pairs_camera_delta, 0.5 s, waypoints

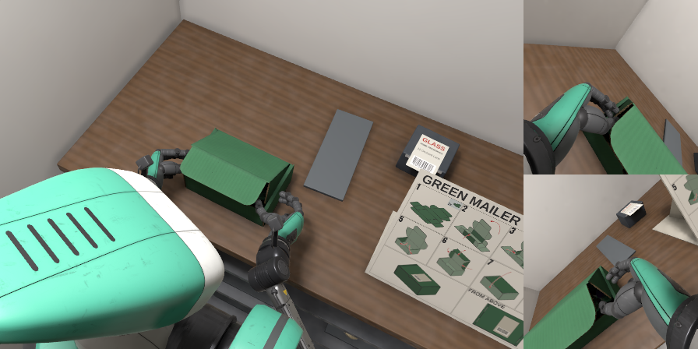R 23 61 1129, -44 -51 74, 90 -18 40, 46, tips 15 15 124, 24 76 125, 7 76 126, -10 40 66, -21 39 60. L -170 -36 1201, 81 -14 58, 52 63 -58, 4, tips 17 -36 125, 25 -55 127, 7 -54 126, -10 -43 56, -22 -42 51. Base. Camera 1124, 5 -52 -85

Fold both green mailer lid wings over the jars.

R: position x=+16 y=-3 z=-26 rotation rx=+4.0 ry=-7.1 rz=-17.1 grip=-2 thumb thumb_x=+0 thumb_y=+1 thumb_z=+0 index index_x=+0 index_y=+0 index_z=+0 middle middle_x=+0 middle_y=+0 middle_z=+0 ring ring_x=+0 ring_y=+0 ring_z=+0 little little_x=+1 little_y=+0 little_z=-1 | L: position x=+2 y=+1 z=+2 rotation rx=-0.4 ry=+0.1 rz=+0.4 grip=-4 thumb thumb_x=+3 thumb_y=-16 thumb_z=-5 index index_x=-3 index_y=+11 index_z=-4 middle middle_x=+0 middle_y=+5 middle_z=-2 ring ring_x=+0 ring_y=+0 ring_z=+0 little little_x=+0 little_y=+0 little_z=+0 | base forward=+0 left=+0 turn_left=+0.0
